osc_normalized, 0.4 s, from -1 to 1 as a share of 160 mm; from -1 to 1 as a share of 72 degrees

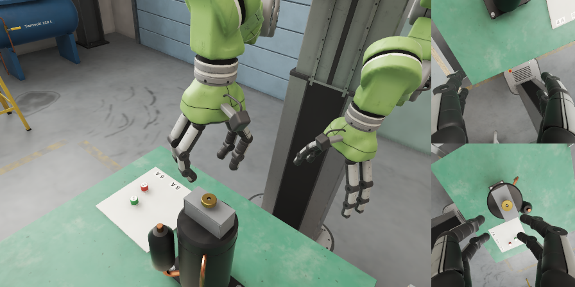R 549 31 330, 7 3 -100, 92 -39 5, 60, tips 18 -39 146, 18 37 147, -18 34 146, -18 -34 146. L 343 180 236, 7 -9 -99, -41 -91 5, 126, tips 18 74 147, 18 -74 147, -18 -74 147, -18 74 147. Base. Camera 835 269 659, -62 -49 -61, -65 76 5

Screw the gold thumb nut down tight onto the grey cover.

[-0.397, -0.193, 0.018, 0.065, -0.128, 0.000, -0.11, 0.000, 0.000, 0.000, 0.000, 0.000, 0.000, 0.000, 0.007, -0.001, 0.000, -0.008, 0.001, -0.005, -0.003, 0.002, 0.000, 0.000, 0.000, -1.00, 0.000, 0.000, 0.000, 0.000, 0.000, 0.000, 0.000, 0.000, 0.000, 0.000, 0.000, 0.000, 0.000, 0.000, 0.000]
